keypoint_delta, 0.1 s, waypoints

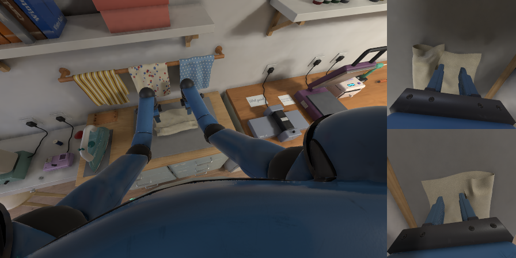R -36 728 543, 0 100 0, 31 0 -95, 36. L -240 727 477, 0 100 0, -31 0 95, 36. Base. Camera 1657, 0 88 48, 100 0 0

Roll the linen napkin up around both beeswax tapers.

R501519499498499502497500501 L501519500498500501498500500 B500500500
